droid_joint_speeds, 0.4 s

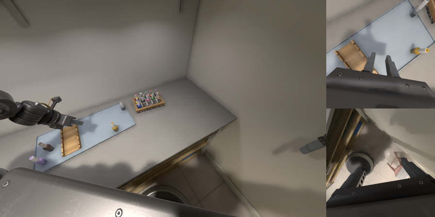R joints -15 116 12 120 -73 19 129, 364 -518 229, 0 0 -100, 0 -100 0, 110. L joints 79 98 -88 124 -57 -13 -71, 387 541 118, 44 -2 -90, -6 -100 0, 30. Torso joints 720. Base. Head 10 48. Camera 128 14 615, 66 12 -74, 17 -98 0

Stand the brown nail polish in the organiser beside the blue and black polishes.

[-0.01, 0.00, 0.00, 0.00, 0.01, -0.01, 0.00, 0.00, 0.16, 0.52, -0.29, -0.16, 0.17, 0.14, -0.31, 0.73, 0.003, 0.000, 0.000, 0.000, 0.00, 0.00]
